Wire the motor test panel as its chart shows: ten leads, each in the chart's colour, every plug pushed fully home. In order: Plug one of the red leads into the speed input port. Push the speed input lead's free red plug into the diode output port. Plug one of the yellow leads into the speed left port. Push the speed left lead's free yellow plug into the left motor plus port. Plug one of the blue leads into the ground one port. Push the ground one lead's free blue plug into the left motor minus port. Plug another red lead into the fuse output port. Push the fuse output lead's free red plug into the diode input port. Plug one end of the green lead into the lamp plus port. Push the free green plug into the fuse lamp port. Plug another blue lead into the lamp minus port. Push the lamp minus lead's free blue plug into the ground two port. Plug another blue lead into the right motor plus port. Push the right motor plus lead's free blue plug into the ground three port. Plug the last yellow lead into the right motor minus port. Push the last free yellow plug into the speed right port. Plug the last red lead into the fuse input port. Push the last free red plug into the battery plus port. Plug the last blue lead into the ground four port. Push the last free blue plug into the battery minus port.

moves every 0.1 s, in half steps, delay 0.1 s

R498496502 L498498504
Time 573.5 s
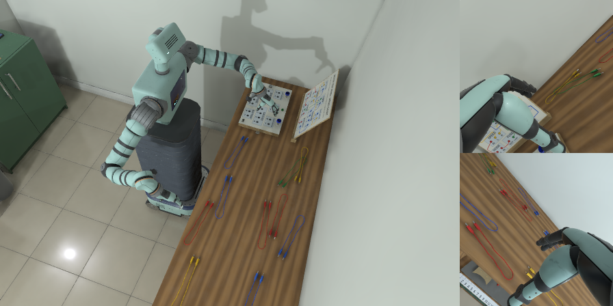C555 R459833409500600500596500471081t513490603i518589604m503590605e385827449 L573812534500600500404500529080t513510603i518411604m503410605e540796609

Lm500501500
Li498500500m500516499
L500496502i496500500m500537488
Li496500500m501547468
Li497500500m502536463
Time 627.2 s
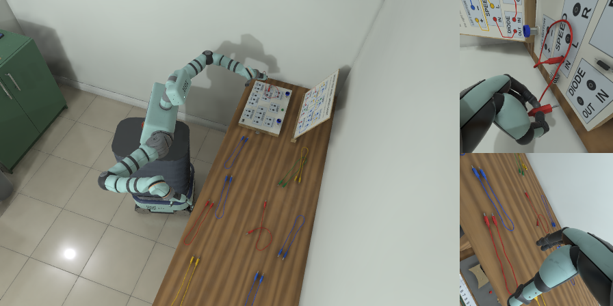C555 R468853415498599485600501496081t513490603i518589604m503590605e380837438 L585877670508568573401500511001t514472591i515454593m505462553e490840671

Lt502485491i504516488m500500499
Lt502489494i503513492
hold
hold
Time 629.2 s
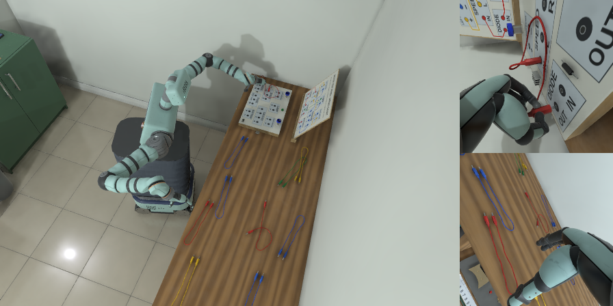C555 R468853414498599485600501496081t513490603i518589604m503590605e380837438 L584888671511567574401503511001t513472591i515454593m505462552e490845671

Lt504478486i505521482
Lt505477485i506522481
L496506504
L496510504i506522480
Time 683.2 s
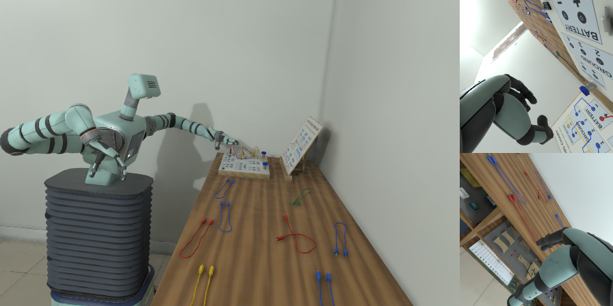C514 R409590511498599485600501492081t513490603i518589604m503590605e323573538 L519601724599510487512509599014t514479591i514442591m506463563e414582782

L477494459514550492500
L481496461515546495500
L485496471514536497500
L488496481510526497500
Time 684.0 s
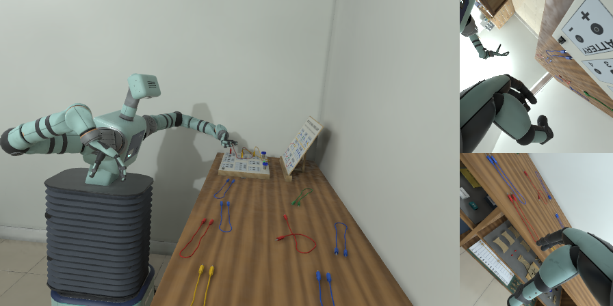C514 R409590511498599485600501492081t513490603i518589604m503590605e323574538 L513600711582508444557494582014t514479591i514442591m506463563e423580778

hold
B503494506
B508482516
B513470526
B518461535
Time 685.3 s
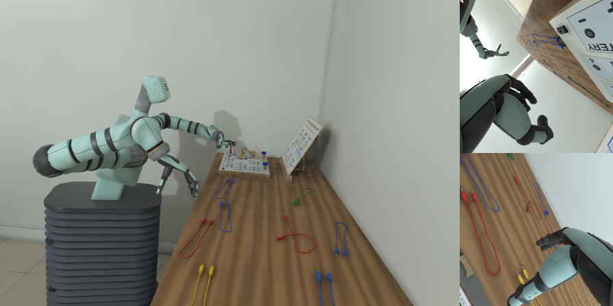C514 R470590486502599486598501520081t513490603i518589604m503590605e379573488 L513600707595509469531493595014t514479591i514442591m506463563e408580747

B504490508
hold
hold
hold
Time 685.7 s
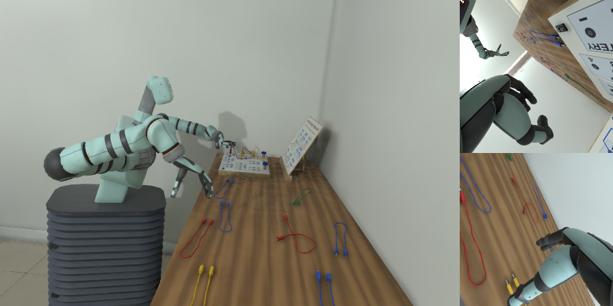C514 R477590485502599485597501524081t513490603i518589604m503590605e386573483 L513600707596508472528494596014t514479591i514442591m506463563e406580743

hold
hold
hold
hold
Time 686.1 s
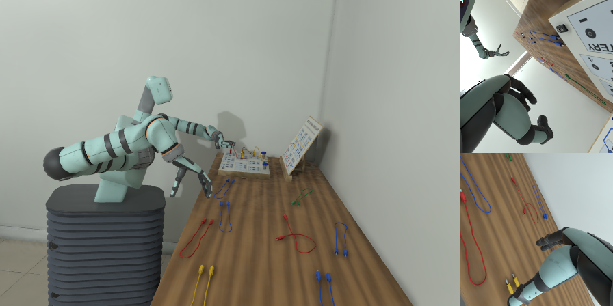C514 R477590485502599485597501524081t513490603i518589604m503590605e387574483 L513600707596509472528494596014t514479591i514442591m506463563e407580743

L495496492504510501500
L497498480510522502500
L499498470516534504500
L498496461519542505500
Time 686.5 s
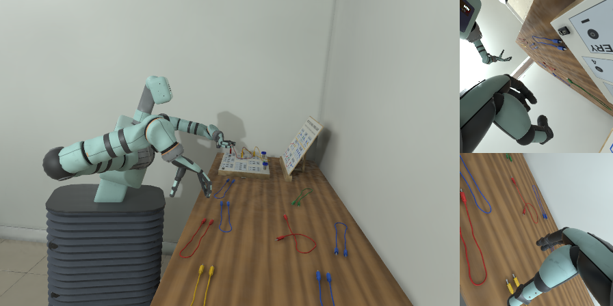C514 R477590485502599485597501524081t513490603i518589604m503590605e387574483 L513600704593510465536490593014t514479591i514442591m506463563e409580743

L497498456522544509500
L497498456526544510500
L497496456528542511500
L497496456529540513500
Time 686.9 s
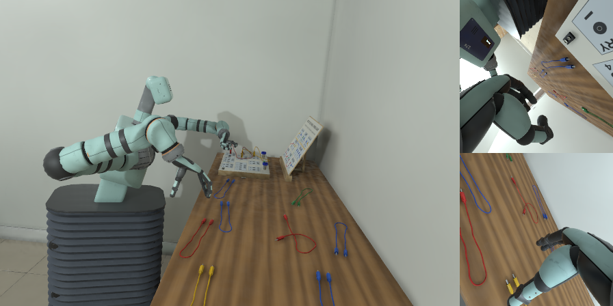C514 R477590485502599485597501524081t513490603i518589604m503590605e387574483 L512601695576523439565479573014t514479591i514442591m506463563e422580740

L499498457533540515500
L500500455535538515500
L500502455535534515500
L497502456537532514500
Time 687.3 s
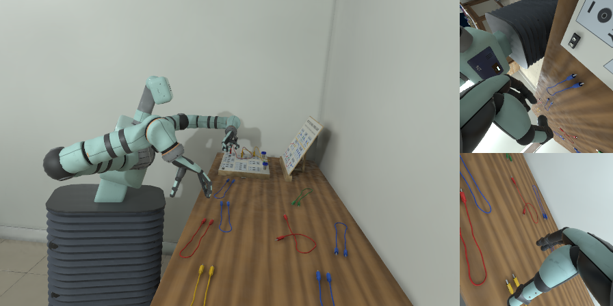C514 R477590485502599485597501524081t513490603i518589604m503590605e386574483 L511602685551547428586473543014t514479591i514442591m506463563e438576732

L497502456542530514500
L497504456544528514500
L499506457544526514500
L499506457544522513500
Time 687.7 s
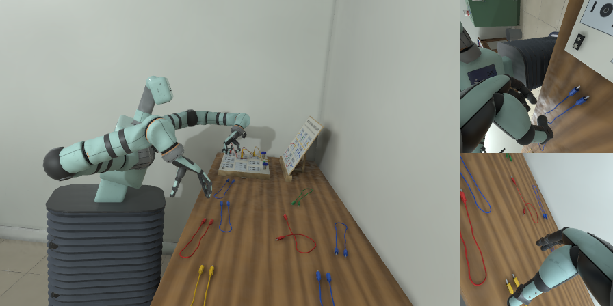C514 R477590485502599485597501524081t513490603i518589604m503590605e386574483 L511604675528573437596475514014t514479591i514442591m506463563e451568721

L499508459547520511500
L496512460550518510500
L496514460550514508500
L497516463551510507500
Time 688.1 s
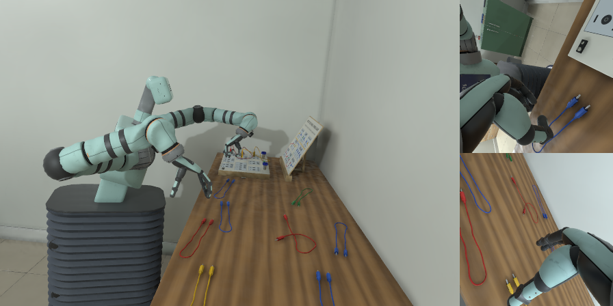C514 R477590484502599485597501524081t513490603i518589604m503590605e386574483 L511608666512593464598484490014t514479591i514442591m506463563e462560705

L496518464550508504500
L496520464551508502500
L495522468551506500500
L494526470553502497500
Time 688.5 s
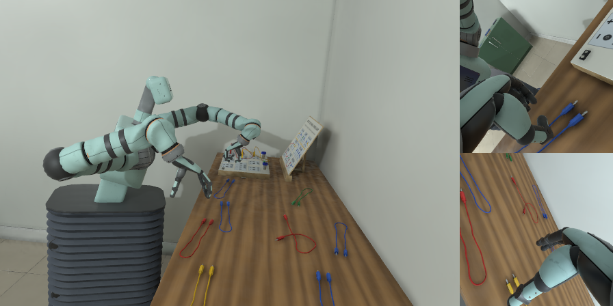C514 R477590484502599485597501524081t513490603i518589604m503590605e386574483 L510613659506600502598494479014t514479591i514442591m506463563e469556687

L495532473552500494500
L496534477550500493500
L496536483544498491500
L498538489536498490500
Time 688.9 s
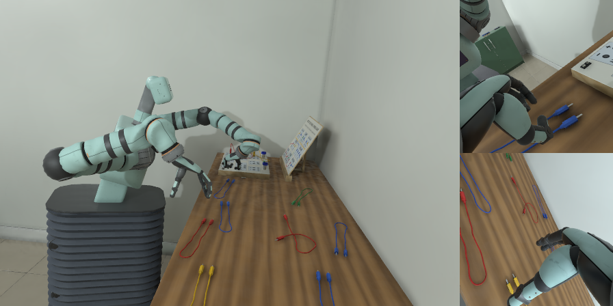C514 R477590484502599485597501524081t513490603i518589604m503590605e386573483 L510620654509591541597500477014t514479591i514442591m506463563e473559668

L497536497521498495500
L497530501
L497516503
L497504503
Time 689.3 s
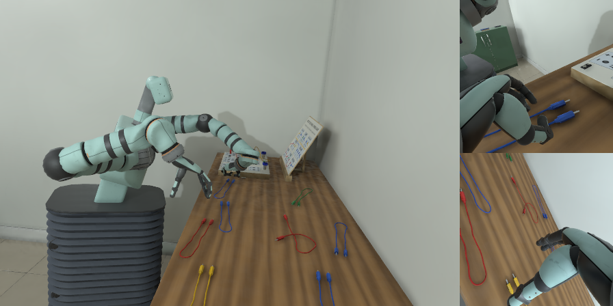C514 R477590484502599485597501524081t513490603i518589604m503590605e386573483 L510628653512582556598501479014t514479591i514442591m506463563e474566660

L497498501
hold
L497500503
L500520511
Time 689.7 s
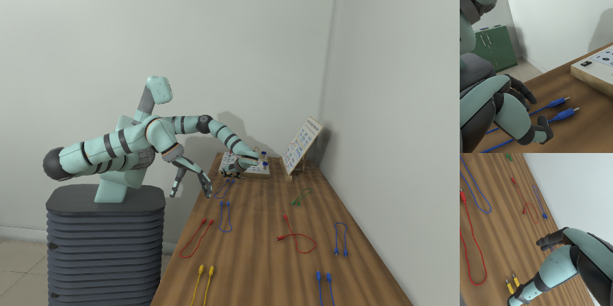C514 R477590484502599485597501524081t513490603i518589604m503590605e386573483 L510629653512582556598501479014t514479591i514442591m506463563e474566660

L501538520501502498500
L501534520
L500522517
L502510522
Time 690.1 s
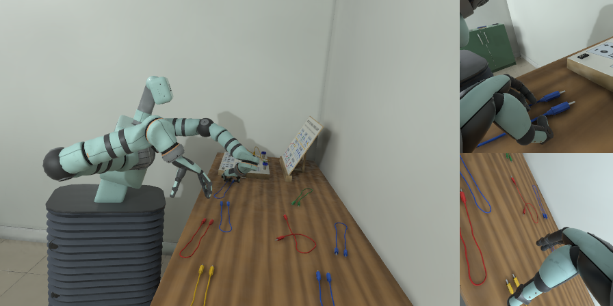C514 R477590485502599485597501524081t513490603i518589604m503590605e386573483 L511635656513582556598500478014t514479591i514442591m506463563e475571662

L503502531
L504498534
L503498531
L502504518
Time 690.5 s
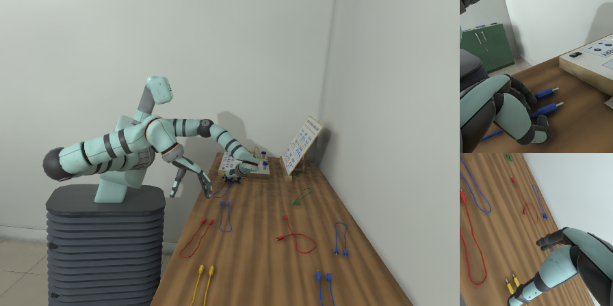C514 R477590484502599485597501524081t513490603i518589604m503590605e386574483 L512637662513582556598500478013t514479591i514442591m506463563e475572666

L499508504
L496504499
hold
Lt499500500
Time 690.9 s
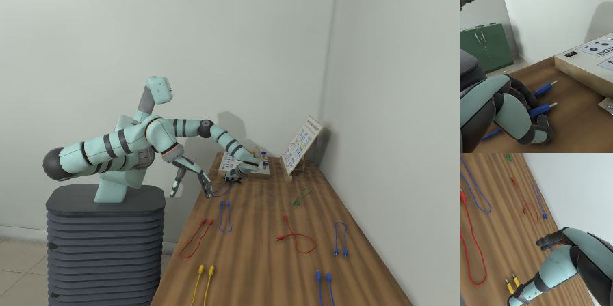C514 R477590484502599485597501524081t513490603i518589604m503590605e386573483 L513638664513582556598500478013t515479590i514442591m506463563e475573667

hold
hold
Lt498500500i499500501
hold
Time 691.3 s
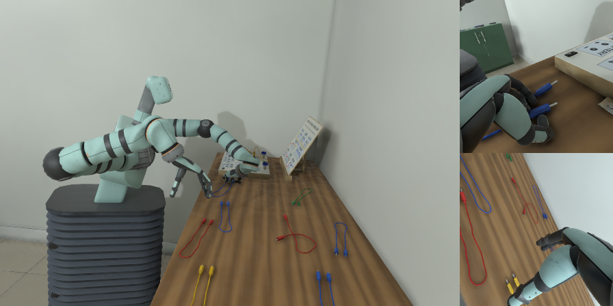C514 R477590484502599485597501524081t513490603i518589604m503590605e386573483 L513638664513582556598500478013t515479590i514442591m506463563e475573667

Lt499496500i500504501
Lt500495500
Li500505500
Li501505500
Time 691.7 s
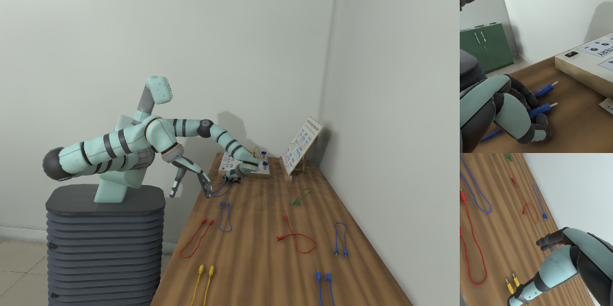C514 R477590484502599485597501524081t513490603i518589604m503590605e386573483 L513638664513582556598500478009t515476590i514445592m506463563e475573667

Lt500498500i501505500
Li501505500
Lt499498500i500505500
Lt499497500i500505500
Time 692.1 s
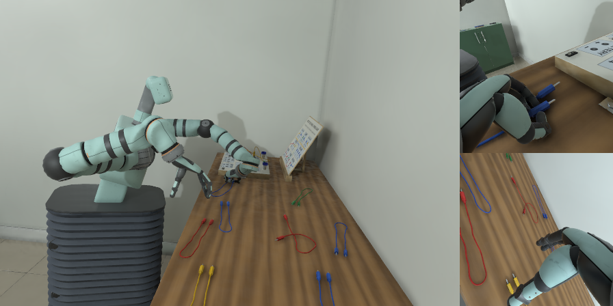C514 R477590484502599485597501524081t513490603i518589604m503590605e386573483 L513638664513582556598500478004t515474590i516450592m506463563e475573667

Lt500499499i500502499m500500499
Lt501489495i502511494m500500498
Lt502481489i504518487m500500497
Lt503478486i505520485
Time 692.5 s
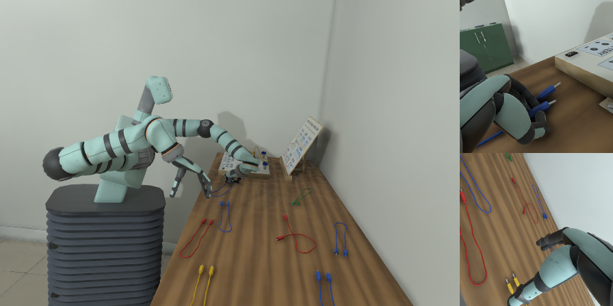C514 R477590484502599485597501524081t513490603i518589604m503590605e386573483 L513638664513582556598500478001t515472590i515453591m506463561e475573667

Lm500500497
Lt503479487i505520485
Lm500500497
Lt503479487
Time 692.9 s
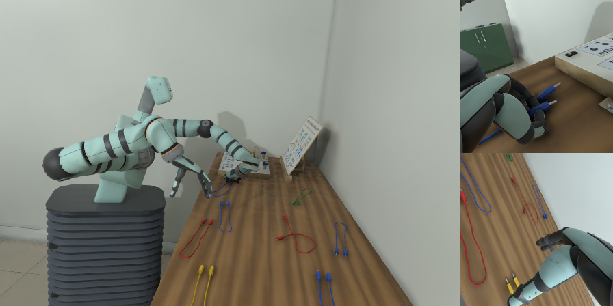C514 R477590484502599485597501524081t513490603i518589604m503590605e386573483 L513638664513582556598500478000t515471589i515453591m506463558e475573667

hold
L497492503i505521484m500500498
L497472503
L499444508498500499500t503481488i504519486m500500498
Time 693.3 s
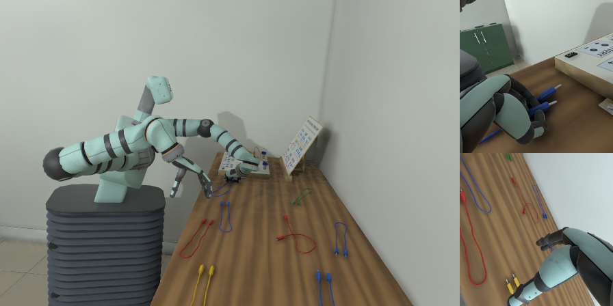C514 R477590484502599485597501524081t513490603i518589604m503590605e386573483 L513637664513582556597500478000t514471590i515453592m506463556e475572667

L500416517494498500500t502485492i503516490m500500498
L502400529483492500500t502489495i503512493m500500498
L506400545468486499500t502487494i503514492m500500498
L510412559459480495500t502485492i503516490m500499498
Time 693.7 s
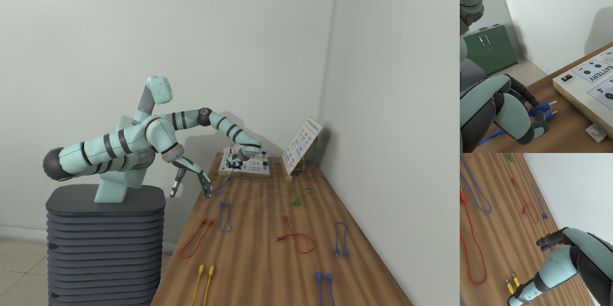C514 R477590484502599486597501524081t513490603i518589604m503590605e386574483 L514618669511587548598497482001t514471590i515453592m506463553e473559672

L510430564459476491500t502484491
L510446564459472489500t502488494i503512493e479494573
L511460562460468487500e481506568
L509470561463466486500t502487493i503513491e481510561
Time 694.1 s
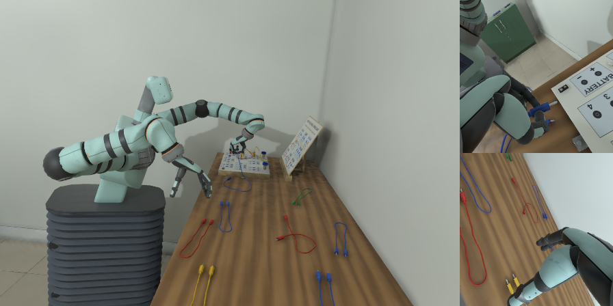C514 R477590485502599485597501524081t513490603i518589604m503590605e386574483 L517605681512597520599487504001t514471590i515453592m506462552e467551688

L508474559468464483500t503484491i504515489m500500501
L506482558470462482500t502487494i503513492
L505486555470462482500t502489495i503511494
L505492553472460483500
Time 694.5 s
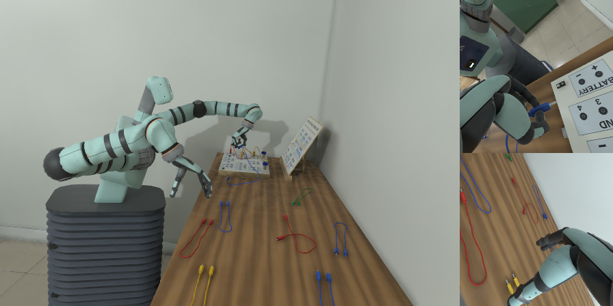C514 R477590484502599486597501524081t513490603i518589604m503590605e386574483 L520600694522598500591480536001t514471590i515453592m506462553e461554703

L506496552475458482500
L505498549477458481500
L505500549477458481500
L505502549477456481500t502486493i503513491
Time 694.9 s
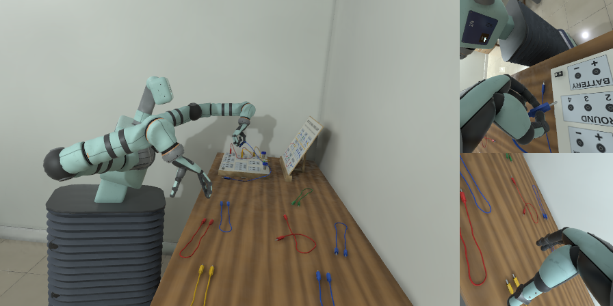C514 R477590484502599486597501524081t513490603i518589604m503590605e386574483 L522600705537593491571478567001t514472590i515453592m506462553e454559716

L504506546481456482500t502484491i503515489
L504508544481456482500t503482490i504517488
L505512543482454480500t503480488i504519486
L504516540484454479500t504478486i505520484
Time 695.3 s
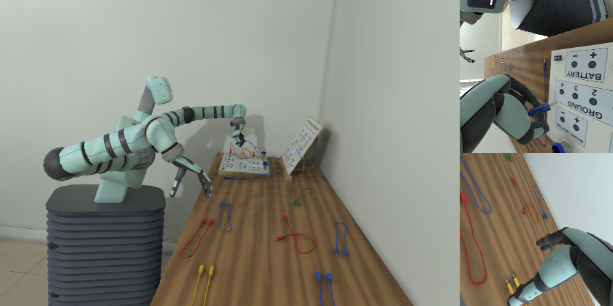C514 R477590485502599485597501524081t513490603i518589604m503590605e386574483 L524601715552585493541482590001t514471590i516453592m506462553e444566727

L505518538484456479500t504477485i505521483
L505522538484456479500
L504528536484454479500
L503532531487456478500
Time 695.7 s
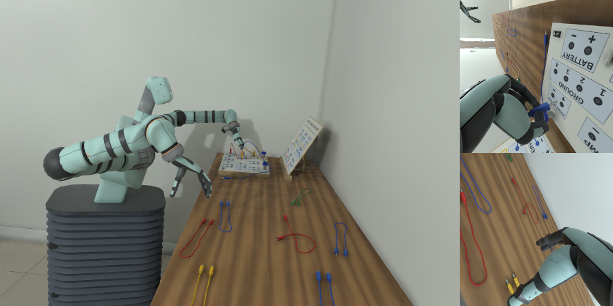C514 R477590485502599485597501524081t513490603i518589604m503590605e386574483 L526606724565576505504490599001t514471590i515453592m506462553e431573736

L502534522489462479500
L501536515491472484500
L499536508495484490500
L499528504498492495500t504480487i504519486
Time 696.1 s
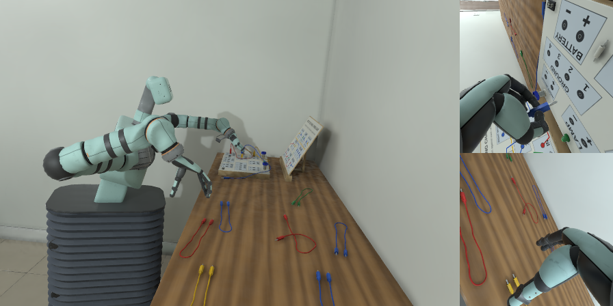C514 R477590485502599485597501524081t513490603i518589604m503590605e386574483 L527614730571568517478499597001t513471590i515453592m506462553e421578740

Lt503484491i503515490m500500499
Lt503488494i503512493
Lt503489494i502511493
hold
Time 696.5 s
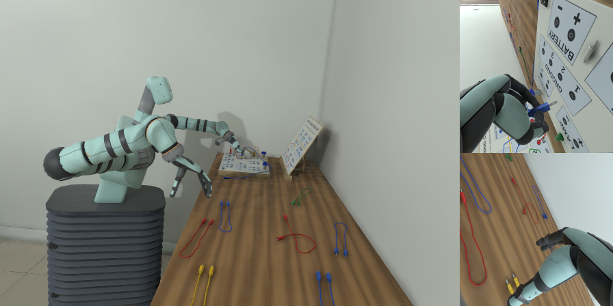C514 R477590485502599485597501524081t513490603i518589604m503590605e387574483 L527616730572567518475500597001t514471591i515453592m506462552e420580740

L498498499
hold
L499498497
L499498497
hold
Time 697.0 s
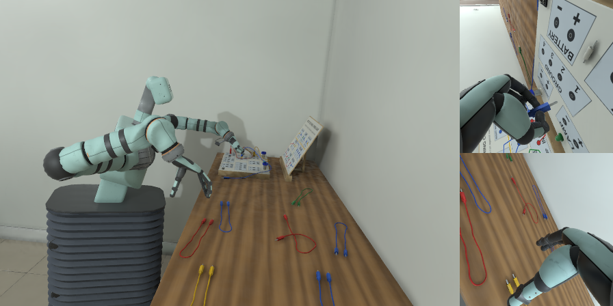C514 R477590485502599485597501524081t513490603i518589604m503590605e387574483 L527617730572567518475500597001t514472590i516453592m506462552e420580740

hold
L495510502498500499500
L492522503494500498500
L493524502
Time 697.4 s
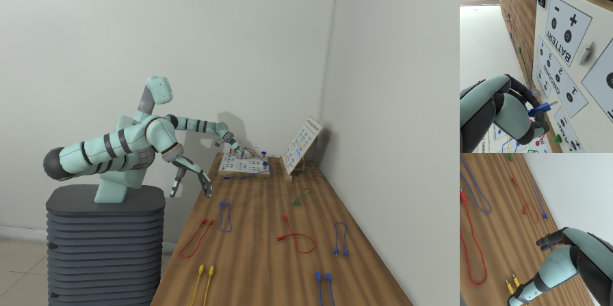C514 R477590485502599485597501524081t513490603i518589604m503590605e387574483 L527619730572567517475501597001t514472590i516453592m506462552e420580740

L498518499
L503512497
L506506496
L506504496
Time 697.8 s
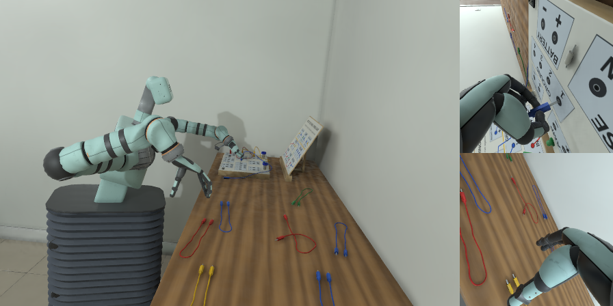C514 R477590485502599485597501524081t513490603i518589604m503590605e387574483 L528623730573567516476503597001t514472590i516453592m506462552e420583740

L503506497
L496504499
L490502498
L488502498t502486492i502513492m500500501
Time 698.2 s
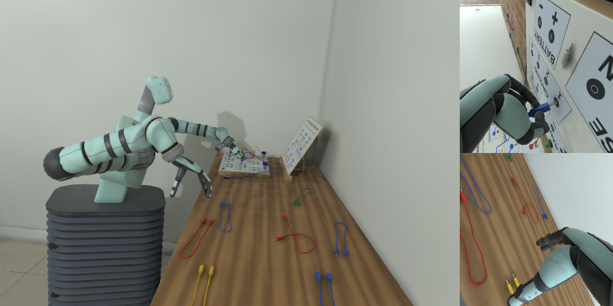C514 R477590485502599485597501524081t513490603i518589604m503590605e387574483 L528624729573567517475503597001t514472590i516453592m506462552e421584740

L490504498t503484490i503515490
Lt503482489i503517488
L495502502t504480487i503519486
Lt505478485i504520484
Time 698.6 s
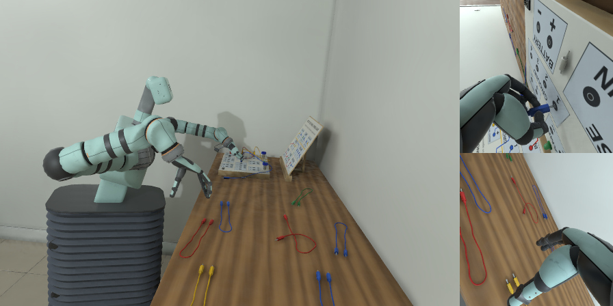C514 R477590484502599485597501524081t513490603i518589604m503590605e387574483 L527625729573567517475503597001t513471590i516453592m506462553e419584740

Lt506477485i505521483
hold
hold
hold
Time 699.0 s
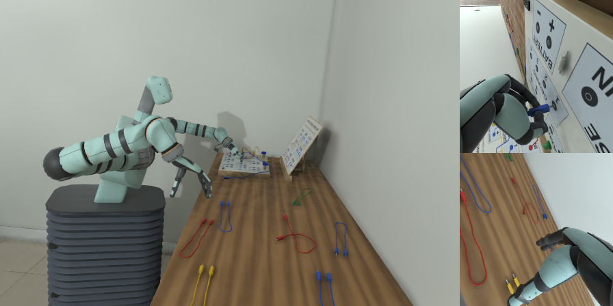C514 R477590485502599485597501524081t513490603i518589604m503590605e387574483 L527625729573567517475503597001t513471590i515453592m506462553e419584741

hold
hold
L497504501
L497510503
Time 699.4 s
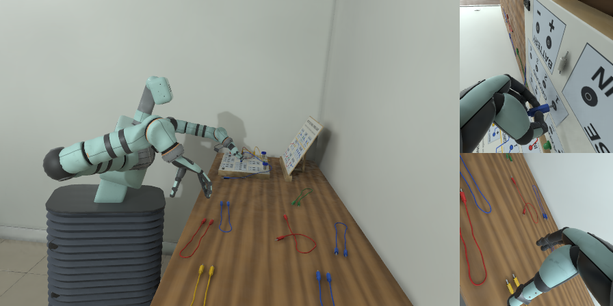C514 R477590485502599485597501524081t513490603i518589604m503590605e387574483 L527625729573567517475503597001t513471590i515453592m506462553e419584741

L497516503
L497516503
L498520506
L500522506
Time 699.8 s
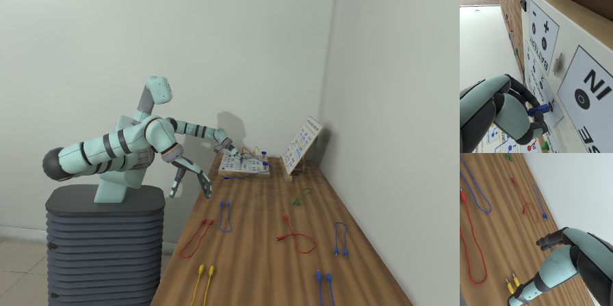C514 R477590484502599486597501524081t513490603i518589604m503590605e387574483 L526627729573566517476503597001t512471590i515453592m506462553e419585740

L500520506
L499520508
L500520506
L500518504
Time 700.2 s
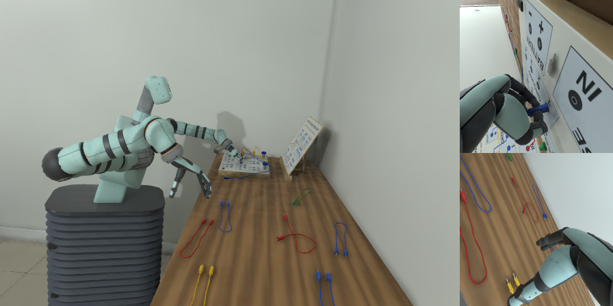C514 R477590484503599486597501524081t513490603i518589604m503590605e387574483 L526628729573566516475503597001t512471590i515453592m506462553e420586740

L500514504
L499510504
hold
hold
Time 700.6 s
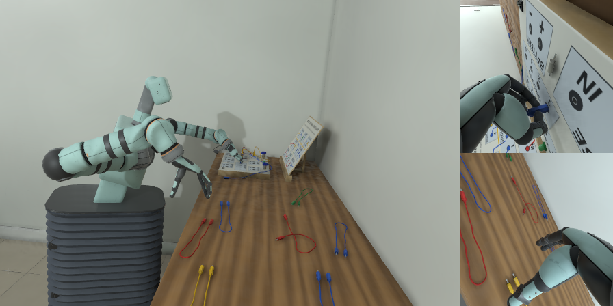C514 R477590484502599486597501524081t513490603i518589604m503590605e387574483 L526628729573567516475503597001t512471590i515453592m506462553e420586740

hold
L499506504t503488494i503513493
L497502501t500500499i500501500
Lt500501500i500499500
Lt500502500i500498500
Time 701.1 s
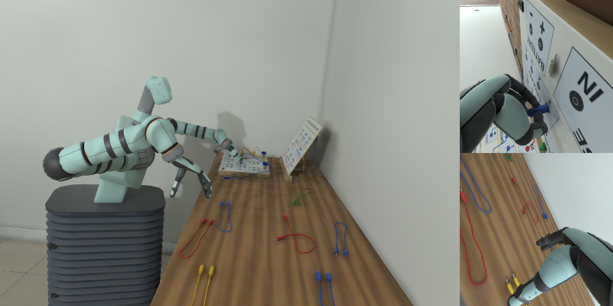C514 R477590484502599485597501524081t513490603i518589604m503590605e387574483 L526628729572567516475503597002t512472590i515452593m506462553e419586740

Lt501502500i500498499
L496494500t501503500i500498499
L486478497t501508501i499491499m500501503
L476458491t501506501i499490499m500502506
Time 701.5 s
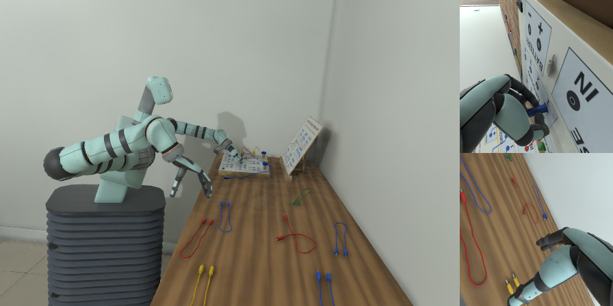C514 R477590485502599485597501524081t513490603i518589604m503590605e387574483 L526628729572567517475503597006t513474590i515449592m506462553e419585741

L465432478497500507500i499494500m500502506
L460412464495502518500t501500500m500500505
L464410448492502533500i500501500m500500504
L473420436489502547500
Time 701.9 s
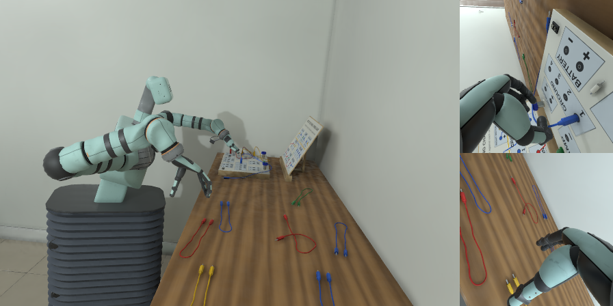C514 R477590485502599485597501524081t513490603i518589604m503590605e386574483 L518612723566574515476503597014t514479591i514441592m506464560e413575742

L484438430488502553500
L495454430488500553500
L501470430488500553500
L504484429488502555500
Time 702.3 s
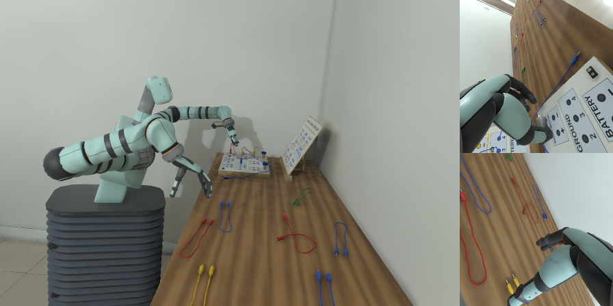C514 R477590485502599485597501524081t513490603i518589604m503590605e387574483 L514601708533594507475502597013t514479590i514442591m506464562e423568738

L507498430488502553500
L509510433488502553500
L510524435488502553500
L509538437489502551500
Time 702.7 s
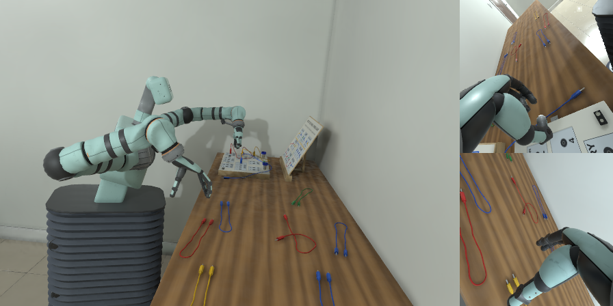C514 R477590485502599485597501524081t513490603i518589604m503590605e387574483 L515602692491600497476500597013t514479590i514442591m506464562e442567728

L508556441489502551500
L505572448488502549500
L498582461491500541500
L493582474493500529500
